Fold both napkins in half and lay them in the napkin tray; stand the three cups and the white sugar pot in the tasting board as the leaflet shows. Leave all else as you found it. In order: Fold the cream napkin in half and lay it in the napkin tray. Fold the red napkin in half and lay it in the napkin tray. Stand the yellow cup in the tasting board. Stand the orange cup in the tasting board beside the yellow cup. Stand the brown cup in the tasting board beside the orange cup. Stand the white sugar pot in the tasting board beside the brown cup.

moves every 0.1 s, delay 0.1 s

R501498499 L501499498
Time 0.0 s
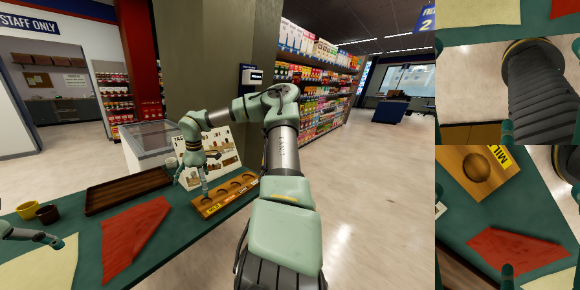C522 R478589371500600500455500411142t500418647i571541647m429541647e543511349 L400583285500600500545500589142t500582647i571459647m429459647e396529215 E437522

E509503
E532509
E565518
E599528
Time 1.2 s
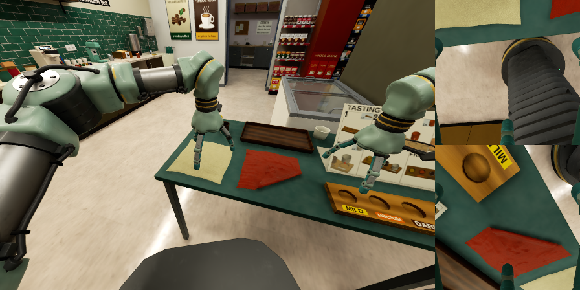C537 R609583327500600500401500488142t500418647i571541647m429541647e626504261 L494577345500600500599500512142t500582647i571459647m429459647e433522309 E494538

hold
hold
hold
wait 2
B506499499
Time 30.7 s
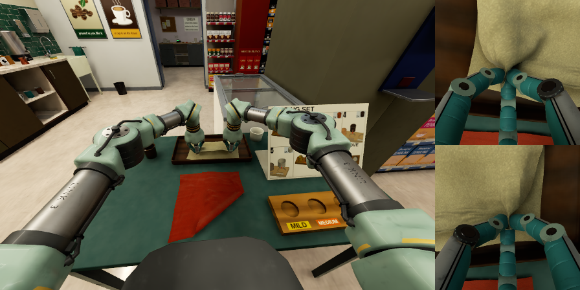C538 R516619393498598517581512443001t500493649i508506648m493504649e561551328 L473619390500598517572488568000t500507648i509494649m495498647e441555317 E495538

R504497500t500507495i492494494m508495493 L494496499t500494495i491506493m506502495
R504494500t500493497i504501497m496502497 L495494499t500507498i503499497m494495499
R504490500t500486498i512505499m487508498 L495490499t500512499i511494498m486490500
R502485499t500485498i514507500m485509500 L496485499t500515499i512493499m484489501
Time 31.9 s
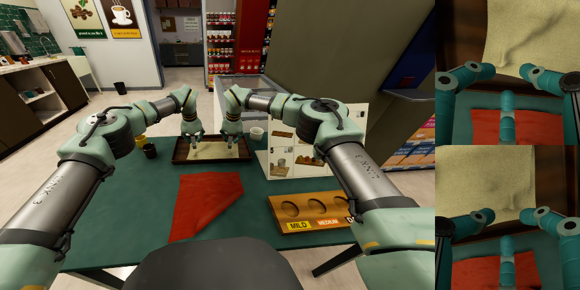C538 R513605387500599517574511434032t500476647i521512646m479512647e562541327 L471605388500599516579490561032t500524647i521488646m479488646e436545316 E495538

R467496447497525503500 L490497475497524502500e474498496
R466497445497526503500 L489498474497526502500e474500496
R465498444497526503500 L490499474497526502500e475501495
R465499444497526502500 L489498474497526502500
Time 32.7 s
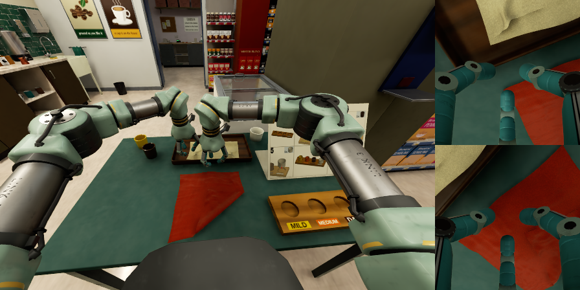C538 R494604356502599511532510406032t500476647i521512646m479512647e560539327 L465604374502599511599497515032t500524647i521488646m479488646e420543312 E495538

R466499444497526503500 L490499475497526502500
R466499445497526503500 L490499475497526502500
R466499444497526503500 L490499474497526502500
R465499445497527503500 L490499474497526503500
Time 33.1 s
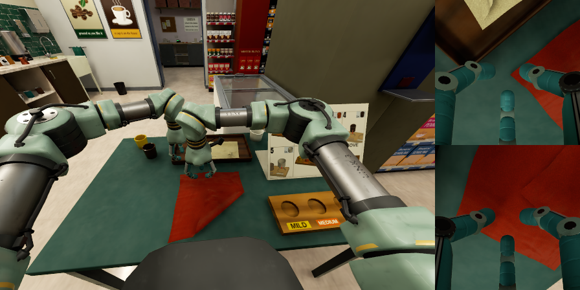C538 R483605339501600508504508400032t500476647i521512646m479512647e553542327 L462605366502600507599499487032t500524647i521488646m479488646e414541310 E495538

R466499444497527502500 L490499474497526503500
R466499444497527502500 L491498475497526503500
R466499444497526503500 L491499475497526502500
R466499444497526503500 L491499475497526502500
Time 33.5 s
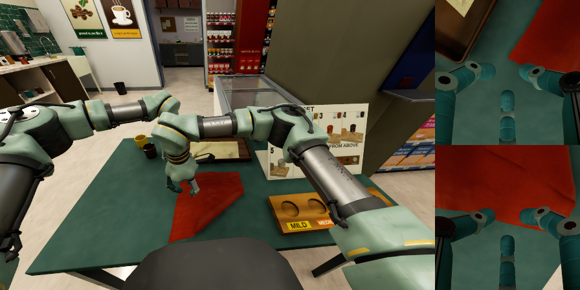C538 R471605320501600504473504404032t500476647i521512646m479512647e541546327 L459605358500600503590501457032t500524647i521488646m479488646e408538307 E495538

R466502445497526503500 L491501475497526502500
R469510449497525503500 L492509476497525503500
R473519454497522502500 L493519478497522502500
R481525468498516502500 L495526484498516502500
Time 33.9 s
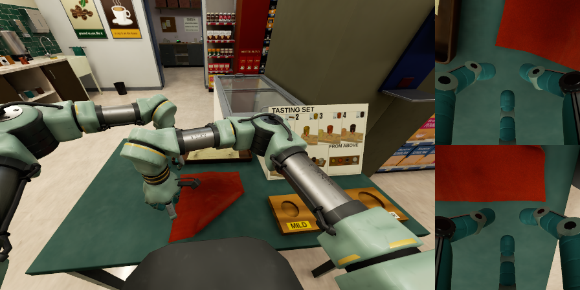C538 R461607304499600501448500414032t500476647i521512646m479512647e529552325 L456607351498600501575502434032t500524647i521488646m479488646e404538305 E495538

R489525480 L497526490
R496519490 L499519495
hold
hold
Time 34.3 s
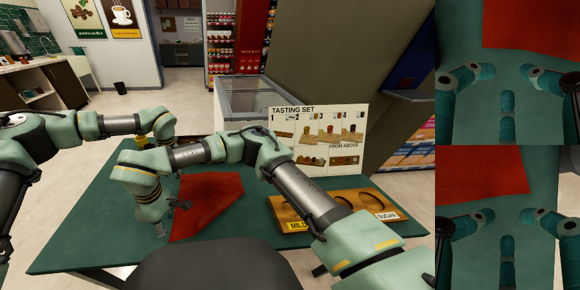C538 R459614299498600500442499419032t500476647i521512646m479512647e525558323 L455614348498600500570501428032t500524647i521488646m479488646e403541305 E495538

hold
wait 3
R501499500
R502499501 L502498500
hold
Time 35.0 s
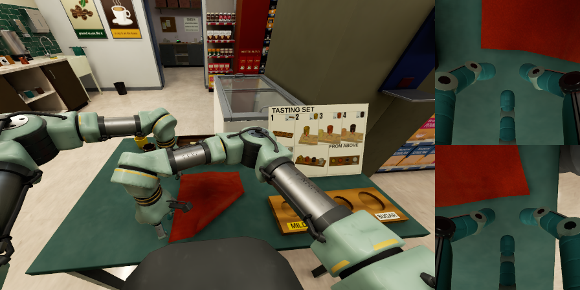C538 R459615299497600500442499419032t500476647i521512646m479512647e525559323 L455615348498600500570501428032t500524647i521488646m479488646e403541305 E495538

hold
L502498499
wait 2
R505508499t500493500i506503500m494503500 L505508500t500507500i506496500m494496500
R509517500 L509517501
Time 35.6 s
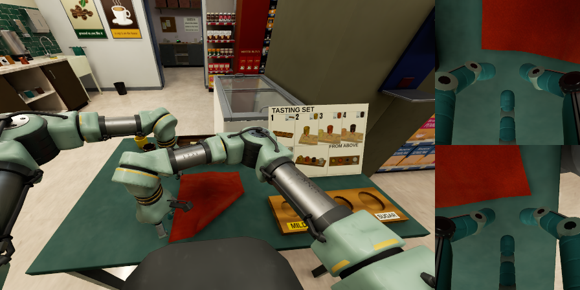C538 R459615299497600500442499419032t500476647i521512646m479512647e526559323 L455614348498600500570501428032t500524647i521488646m479488646e403541305 E495538

R512525501t500495500m495503500 L512526502
R512528501 L512529502499500500500
R509524500i501501500 L509525501
R506519499 L505519500
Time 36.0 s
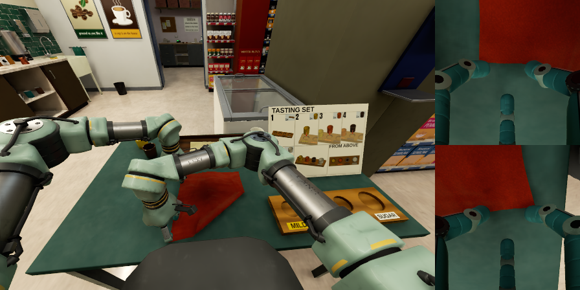C538 R461621300497600500442499419045t500469647i526515646m473515647e528563324 L458621349498600499570501428045t500531647i527485646m474484646e406546307 E495538

R503511499
L501505499
hold
hold
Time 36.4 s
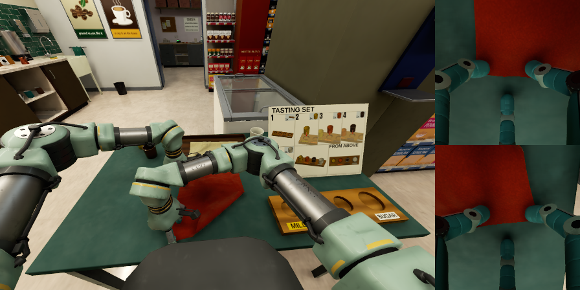C538 R462626300497600500442499419046t500469647i527515646m473515647e530567324 L459626349498600499570501428046t500531647i527484646m473484646e407549308 E495538

R501500500t500501500m502499499 Lt500499500i500500501m500501500
R503500502t500505500i496498500m505497499 L503499497t500495500i497502501m504503500
R504499504m505497500 L504499495
R505499504t500505500 L505499494t500495500i496503500m504502500
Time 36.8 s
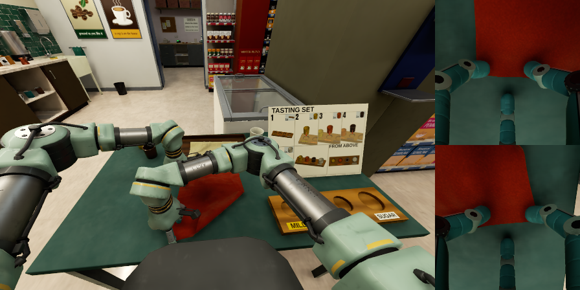C538 R463626300498600500442499419042t500471647i526516646m476514646e530567324 L459626349498600499570501428042t500528647i526484647m475486646e407549308 E495538

R504499504t500505500i497497500m504498500 L505500493t500495500i495504500m504502500
R504499503t500505500i497497500m504498500 L505500494t500495500m504502500
R504499503t500505500i497497500m505498500 L505500494t500495500i496504500m504502500
R504499503t500505500i496497500m504498500 L505499494t500495500i495505499m504502500
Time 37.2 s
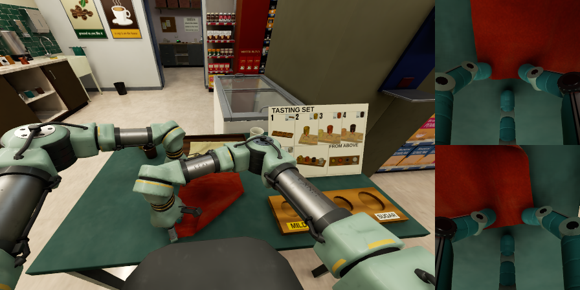C538 R464626302498600500442499419031t500477647i522514646m480511647e531566324 L460626348498600500570501429032t500522646i523485647m480488646e407549308 E495538

R504498503t500505500i496497500m504497500 L505499494t500495500i495505499m504502500
R504498503t500505500i496497500m504497500 L504499494t500495500m504502500
R503498503t500505500i496497500m504497500 L504499495t500495500i496504500m504503500
R503499503t500505500i496497500m505498500 L504498495t500495500i496503500m504503500
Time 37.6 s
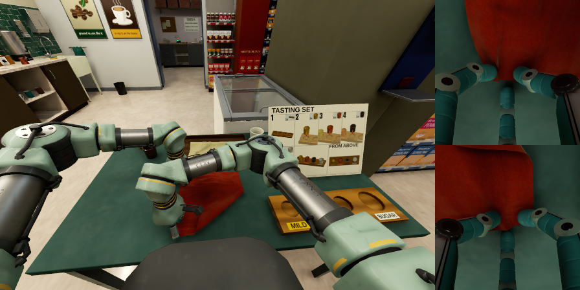C538 R465626303498600500442499419020t500483647i518511647m485508647e532566325 L461626347498600499570501429021t500516647i518489646m484491647e407549308 E495538

R503499503t500505500i496497500m505498500 L504498495t500495500i496503500m504503500
R504499503t500505500i496497500m505497500 L504499495t500495500i496503500m505502500
Rt500505500i496497500m505497500 L504499496t500495500i496503500m505502500
R503498502t500505500i495497500m505497500e503505500 Lt500495500i495503500m505502500
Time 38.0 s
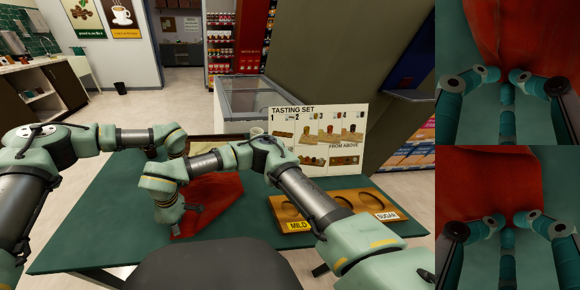C538 R465626304497600500442499419009t500490647i513508647m490506647e533566325 L462626346498600499570501428010t500510647i514491647m489494647e407549308 E495538

Rt500505500i495497500m505497500e503505500 Lt500495500i495503500m505503500
R502499500t500505500i495497500m505497500 Lt500495500i495503500m505503500
Rt500506500i495497500m506496499 L501499498t500495499i495504499m505504499
Rt500506499i494497499m506496498 Lt500495499i494504499m506504499
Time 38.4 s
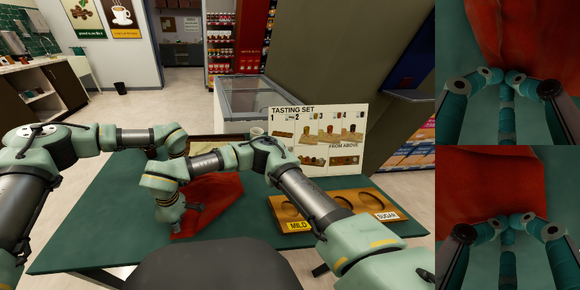C538 R466625305497600500442499419000t500494648i509505648m494504649e534567325 L463625345498600499570501428001t500504647i511493648m493495648e407549308 E495538

Ri493496499 Li498502498m507505498
Ri493496498 Lt500490495i487508493m513508492
Ri496497498 Lt500481489i477514484m523514482
Rt500514492i486491490m516490489 L501499499t500477485i472517479m528518476
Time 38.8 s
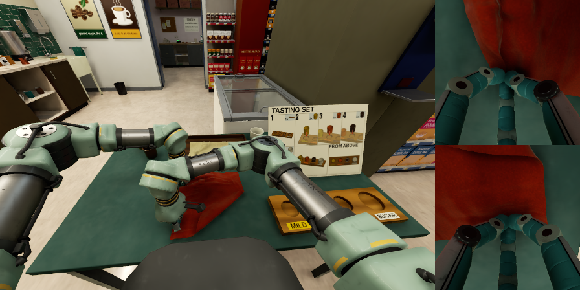C538 R466625305497600500442499419000t500494649i507504649m494505649e534567325 L463625345498600499570501428000t500504648i509494648m494495649e407548308 E495538

R502495500t500521488i478487483m524485482 L502494499t500480488i476514483m525516481
R504489500500501499500 L504488499t500483489i479513485m522514483
R505482500t500518490i481488486m521486485 L505482498t500485491i481512488m520513486
R506478500500500499500t500516490i482489487m520487486 L506478498501500499500t500486492i483511489m519512487
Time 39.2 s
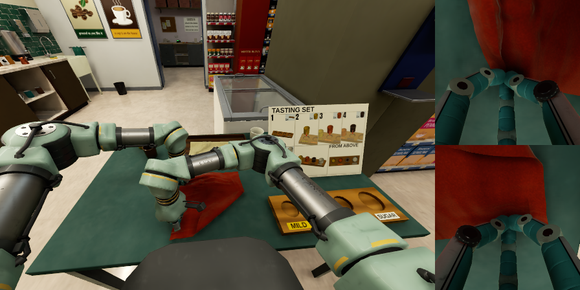C538 R466624305498600500441499419000t500496648i506504648m495505649e534566325 L463624345498600499570501428000t500503647i508494647m494495649e408548308 E495538

R506477500t500516491i483489488m519487487 L506477498i484510490m518511488
R506477501500500499500t500515492i484490489m518488488 L506476498t500487493m517511488
R505478501500500499500t500500499i498498499m502497498 L506478498500501499500t500488493i485509491m517511489
R505480500 L505480498500501499500m516510489e501496500
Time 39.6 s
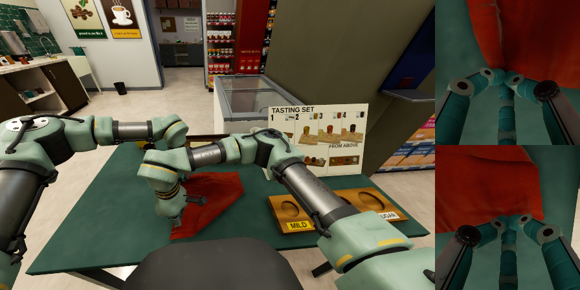C538 R468617305499600500441499419000t500495648i506504648m495505649e535561326 L465617345499600500570501428000t500503648i509494647m494495649e408544308 E495538

R504485500500500499500t500501498 L504485499i486509491e501498500
Rt500503498i496498498
Rt500504498i495497497m505497497 Lt500488494m516510490
R501498499t500505498i494497497m505496497 Li486509492
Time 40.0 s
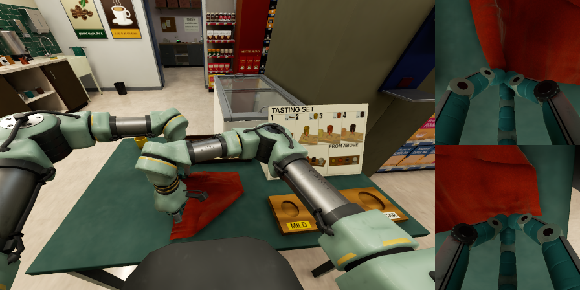C538 R469613306500600500441500419000t500493648i507504648m493504649e536558326 L466613345500600500569500428000t500503647i509494647m493495649e408542308 E495538

hold
Lt500489494m515510490
Ri495497497
hold
hold
hold
hold
hold
hold
Rt500504498m505497497
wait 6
Rm505497497
hold
hold
Rt500504497
hold
Ri494497497m506496497
Rt500505497i493497496m507496496
L501499499
R496499497t500500499i498500498m502499498 L498505500
R489500494500500501500t500487500i510506499m490506499 L494512502500499501500
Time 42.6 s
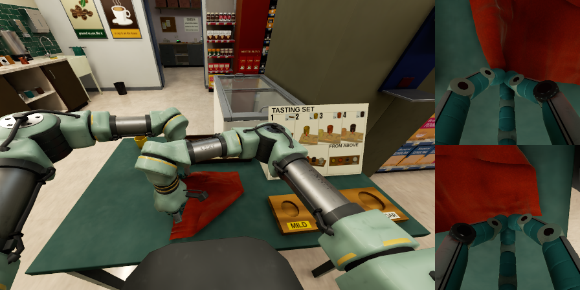C538 R469613306500600500441500419000t500493647i507504648m494504648e535557326 L466613345500600499569500428000t500503648i509494648m493495649e408542308 E495538

R482501491t500482500i519512500m481511499 L490519505
R477502489500499502500t500479500i520512500m480511500 L488523506500499502500
R477502489t500486500i514508500m486508500 L488523506
R480501490 L489521506
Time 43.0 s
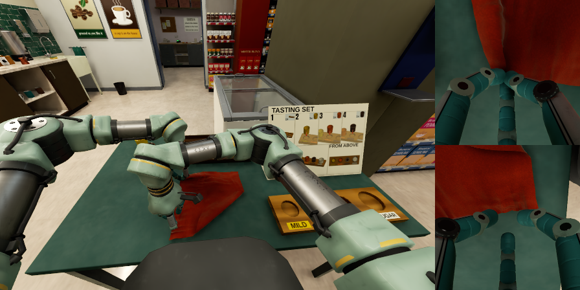C538 R464613304499600500441499419032t500476647i521513647m480512647e531558325 L463618346499600499570500428000t500503648i509494648m493495649e407545308 E495538

R486500492i502501500 L493515504500500501500
R493500495500500501500m499500500
R497499497i500499500
R500499499
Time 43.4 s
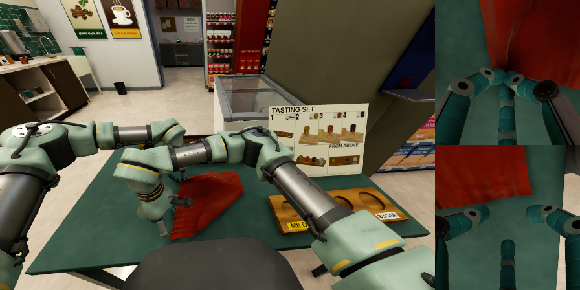C538 R459614301498600500442499419047t500469647i527516647m473516647e526559323 L460624348498600499570501429000t500503648i509494648m493495649e407548308 E495538

hold
hold
Lt500491494i488508492m514509491
L501498499t500503498i498502496m503502495
L501497499t500519499i512494498m487493498
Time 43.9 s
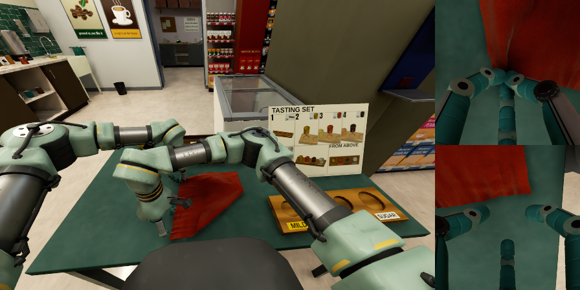C538 R459614301498600500442499419047t500469647i527515647m473516647e526559323 L460624348497600499570501429000t500504647i509495647m493496649e407548308 E495538

L501495499t500523500i518490499m483490498
L501494499t500521500i518489501m481489500
L500492499t500512500i511494501
L497489499
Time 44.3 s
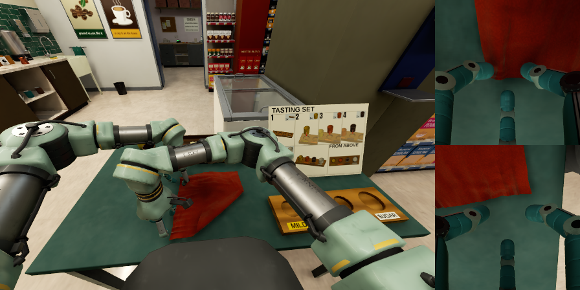C538 R459614301498600500442499419047t500469647i527515647m473516647e526559323 L460623348497600499570501429039t500527647i525486646m477487646e407548308 E495538

L493485500i501499500
L490482501
L489481502
L489481502
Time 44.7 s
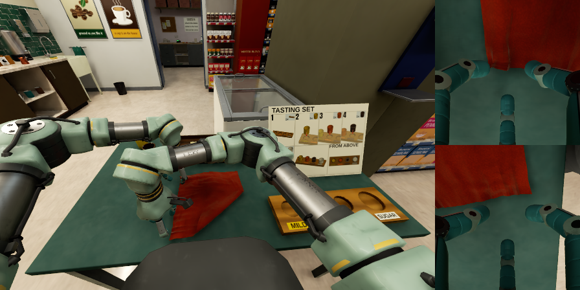C538 R459614301498600500442499419047t500469647i527515647m473516647e526559323 L458619348497600499570501429046t500531647i527485646m473484646e406545307 E495538

L490483502
L493487501
hold
hold
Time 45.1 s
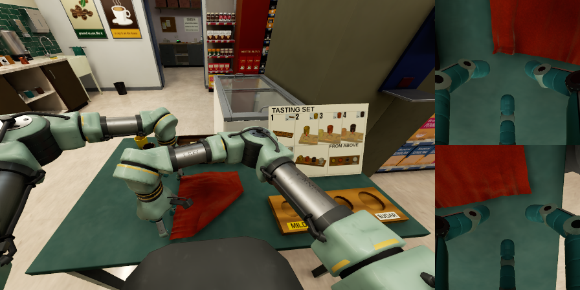C538 R459614301498600500442499419047t500469647i527515647m473516647e526559323 L455614349498600499570501429046t500531647i527484646m473484647e404542305 E495538

hold
hold
R506508500 L505508496
R510517500501499500500 L510517494500499500500
R513526501 L514526492
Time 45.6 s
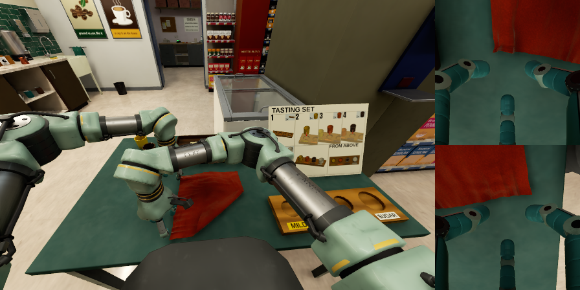C538 R460616301498600500442499419047t500469647i527515647m473516647e527560324 L456616349497600499570501429046t500531647i527484646m473484647e404543306 E495538

R513528500 L514529493500498500500
R510525500500499501500 L510525495
R506519499 L506519496
R503511499 L503511497
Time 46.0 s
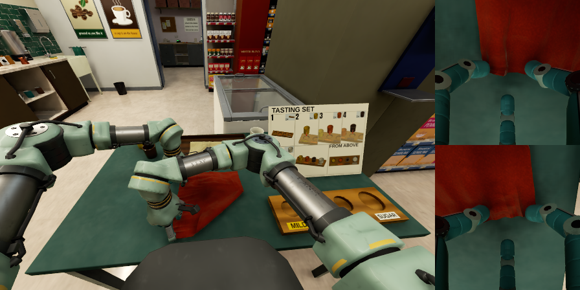C538 R462624302497600500443499418047t500469647i527515647m473516647e530565324 L459624347497600499571501430046t500531647i527484646m473484647e405547307 E495538

hold
hold
hold
R503500502t500505500i496498500m504498500 L502500497t500496500i497502500m503502500
R504500504t500513500i489494500m511494500 L504500496t500488500i491506500m510506500
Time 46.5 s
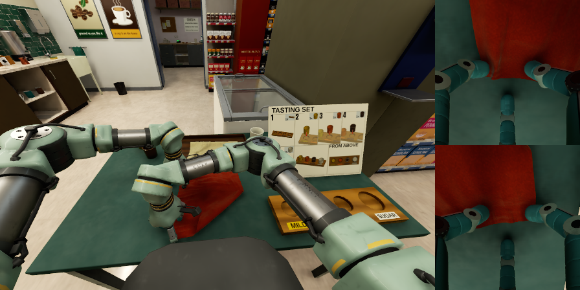C538 R463626302497600500443499418047t500469647i527515647m473516647e531567324 L459626347498600499571501430046t500530647i527484646m473484647e405549307 E495538

R505500505m511494500 L505500495t500488500m510506500
R504500504t500503499i495496499m505497499 L505500495t500494500i490507500m510505500
R504500503t500512495i488493494m512493494 L504500496t500499499i496503500m505503500
R503500503t500520491i480488488m521488487 L503500496i496503500m503502500
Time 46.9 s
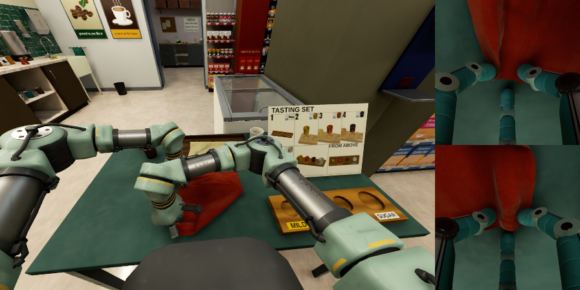C538 R464625303497600501443499418027t500477647i518511647m482510647e532566325 L460626346498600499571501430026t500521647i519489647m482490647e405549307 E495538

R504499503t500523489i475486484m525485483 L504500495t500491497i491506496m508505496
R503498503t500515493i483490489m517490489 L504500494t500483493i482511490m517510490
Rt500510495i487493493m513493493 Lt500481491i480513486m520511486
Rt500508497i490494495m510495495 Lt500489495i488507492m512507492
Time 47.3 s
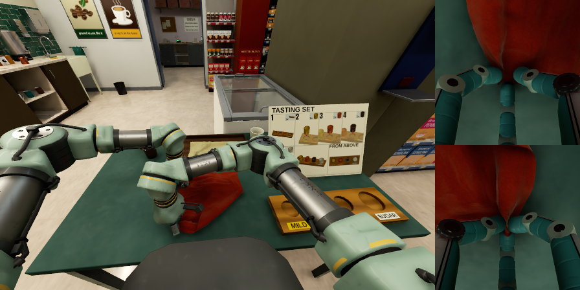C538 R465626304497600500443499418001t500490642i508504641m493503641e533567325 L461626345498600499571501430007t500513644i510494643m491495643e406549307 E495538

Rt500506497i492495496m508496496 Lt500509505i508495506m490493506
Rt500504499i495497498m505498498 Lt500511506i510494507m488491507
Rt500502500i497499500m503499500 Lt500511505i511493506m487490507
Rt500500501i500500501m501500501 Lt500505502i505497502m496497502
